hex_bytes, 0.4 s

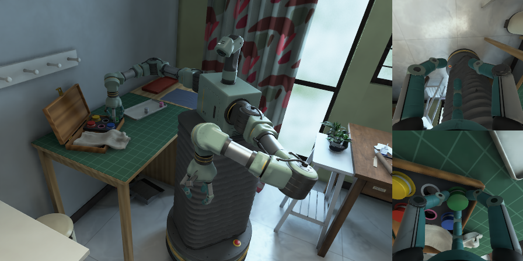R -420 778 1373, 0 100 0, 95 0 -31, 35, tips 0 -26 146, 22 12 146, -22 13 146. L 65 642 652, 0 100 0, -100 0 -5, 48, tips 0 32 146, 28 -16 147, -28 -16 147. Base. Camera 817, 4 51 86, 100 -8 0

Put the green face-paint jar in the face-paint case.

8027FC806800800800C8F8007298539178928856E8894886800800800800800800A8E800800800800800800800800800800800800
